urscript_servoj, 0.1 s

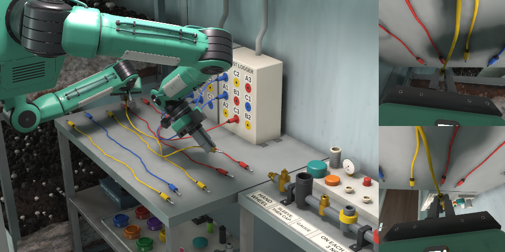R joints 76 17 -123 95 -130 96 -25, 546 -181 948, 33 -62 -71, 88 48 -1, 13. L joints 3 -2 0 99 -44 -83 64, 541 371 929, 28 65 -70, -92 40 1, 13. Torso joints 856. Base. Camera -375 -1595 1800, 47 78 -42, 85 -53 -3
servoj([1.3311, 0.2996, -2.1467, 1.6550, -2.2763, 1.6709, -0.4402]) # right
rq_move(225) # right
servoj([0.0604, -0.0433, 0.0007, 1.7245, -0.7618, -1.4413, 1.1212]) # left
rq_move(225) # left
set_torso([0.856])
set_base([0.000, 0.000, 0.0000])

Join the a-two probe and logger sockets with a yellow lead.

servoj([1.3757, 0.2557, -2.1638, 1.6718, -2.3217, 1.6294, -0.5359]) # right
rq_move(255) # right
servoj([0.0565, -0.0170, -0.0289, 1.7661, -0.6960, -1.4077, 1.0191]) # left
rq_move(254) # left
set_base([0.000, 0.000, -0.0001])
